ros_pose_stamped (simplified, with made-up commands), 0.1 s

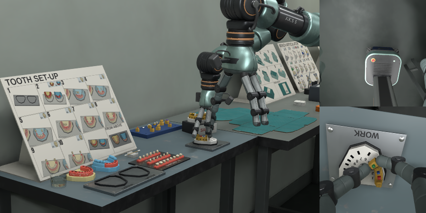R 242 -346 870, 0 0 -100, 85 52 0, 52, tips 0 -12 144, 12 12 145, -12 102 129. L 572 145 1061, 0 0 -100, 0 -100 0, 126, tips 0 75 145, 12 -74 147, -12 -74 147. Base. Camera 1363 995 1293, -56 -81 -19, -83 56 2
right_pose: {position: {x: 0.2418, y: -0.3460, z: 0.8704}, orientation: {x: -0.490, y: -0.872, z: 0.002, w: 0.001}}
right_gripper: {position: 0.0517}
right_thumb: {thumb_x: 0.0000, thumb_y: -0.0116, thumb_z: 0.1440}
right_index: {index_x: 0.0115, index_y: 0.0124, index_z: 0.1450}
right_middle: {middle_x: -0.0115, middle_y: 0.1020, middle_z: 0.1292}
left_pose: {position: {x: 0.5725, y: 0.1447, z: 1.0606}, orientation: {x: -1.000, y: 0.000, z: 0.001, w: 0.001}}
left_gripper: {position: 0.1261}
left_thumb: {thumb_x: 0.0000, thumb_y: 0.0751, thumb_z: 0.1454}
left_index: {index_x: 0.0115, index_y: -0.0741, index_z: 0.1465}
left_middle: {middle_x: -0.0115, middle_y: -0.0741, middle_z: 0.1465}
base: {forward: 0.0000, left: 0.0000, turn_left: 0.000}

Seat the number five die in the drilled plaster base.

right_pose: {position: {x: 0.2415, y: -0.3464, z: 0.8704}, orientation: {x: -0.490, y: -0.872, z: -0.008, w: 0.002}}
right_gripper: {position: 0.0371}
right_thumb: {thumb_x: 0.0000, thumb_y: -0.0086, thumb_z: 0.1423}
right_index: {index_x: 0.0115, index_y: 0.0092, index_z: 0.1439}
right_middle: {middle_x: -0.0115, middle_y: 0.1020, middle_z: 0.1293}
left_pose: {position: {x: 0.5724, y: 0.1443, z: 1.0606}, orientation: {x: -1.000, y: 0.000, z: 0.001, w: 0.000}}
